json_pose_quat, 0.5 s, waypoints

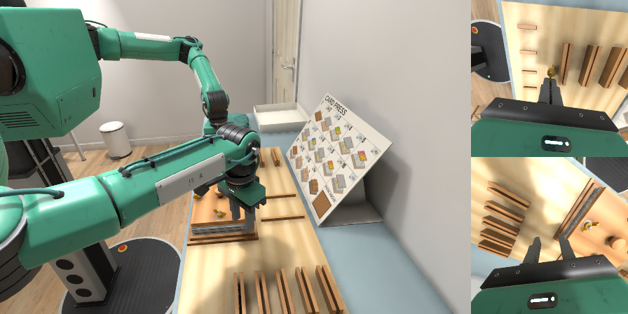R 583 -304 927, 0 1 -100, -63 78 1, 38. L 528 110 883, 0 0 -100, 99 -11 0, 2. Base. Camera 576 -731 1360, 0 86 -51, 100 -5 -7
{"right": {"position": [0.583, -0.304, 0.927], "rotation": [0.000, -0.333, 0.943, 0.003], "gripper": 0.038}, "left": {"position": [0.528, 0.110, 0.883], "rotation": [0.001, 0.744, 0.668, -0.001], "gripper": 0.002}, "base": [0.000, 0.000, 0.000]}

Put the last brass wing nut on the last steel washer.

{"right": {"position": [0.588, -0.311, 0.923], "rotation": [0.002, -0.421, 0.907, 0.000]}, "left": {"position": [0.521, -0.038, 0.942], "rotation": [0.000, 0.773, 0.634, -0.002], "gripper": 0.000}}
